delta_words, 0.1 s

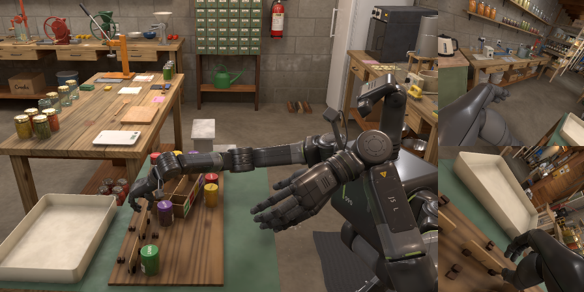R -270 775 1102, 0 97 26, -100 0 1, 18, tips 15 30 125, 24 63 125, 6 64 126, -10 40 66, -21 39 59. L 99 426 636, -73 59 34, 46 5 89, 96, tips 15 12 123, 21 -106 124, 4 -106 125, -13 -107 122, -28 -104 102. Base. Camera 871, 0 43 90, 100 0 0

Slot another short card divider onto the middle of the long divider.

R down 2 tipaway 0 open 1t500501500i500500500m500500500r500500500l500500500 L away 1 tipaway 0 B500500500
